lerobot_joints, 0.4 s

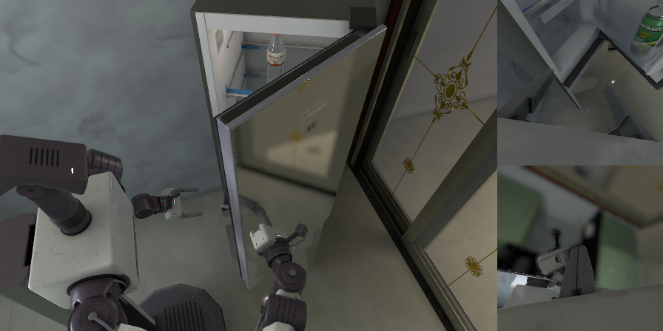R joints 80 52 -80 114 -15 30 133, 473 -3 1258, -3 99 -12, 62 -7 -78, 0. L joints -49 28 -19 136 39 -27 -16, 301 297 901, 84 16 -51, -5 -93 -36, 92. Torso joints 818. Camera 354 -454 2048, 13 60 -79, 96 -27 -4
{"right_j1.pos": 80.4, "right_j2.pos": 52.3, "right_j3.pos": -79.8, "right_j4.pos": 113.8, "right_j5.pos": -15.0, "right_j6.pos": 29.9, "right_j7.pos": 132.6, "right_grip.pos": 0, "left_j1.pos": -48.7, "left_j2.pos": 28.1, "left_j3.pos": -18.6, "left_j4.pos": 135.8, "left_j5.pos": 39.3, "left_j6.pos": -26.5, "left_j7.pos": -16.0, "left_grip.pos": 88, "t1.pos": 817.5}

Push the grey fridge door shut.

{"right_j1.pos": 80.4, "right_j2.pos": 38.3, "right_j3.pos": -81.2, "right_j4.pos": 115.9, "right_j5.pos": -14.2, "right_j6.pos": 18.3, "right_j7.pos": 133.5, "right_grip.pos": 0, "left_j1.pos": -48.6, "left_j2.pos": 28.2, "left_j3.pos": -18.7, "left_j4.pos": 135.4, "left_j5.pos": 39.2, "left_j6.pos": -26.2, "left_j7.pos": -15.7, "left_grip.pos": 88, "t1.pos": 819.4}
